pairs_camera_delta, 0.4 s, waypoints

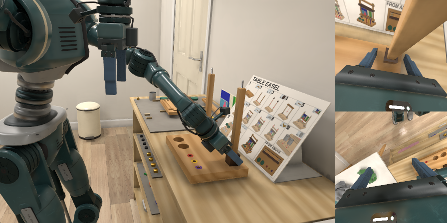R -110 -65 568, -4 94 33, 1 -33 94, 110. L 215 145 874, 65 64 41, 25 33 -91, 74. Base. Camera 483, 4 -94 -33

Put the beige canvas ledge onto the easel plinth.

L: position x=-88 y=-89 z=-34 rotation rx=-6.0 ry=-5.5 rz=+19.8 | base forward=+0 left=+0 turn_left=+0.0
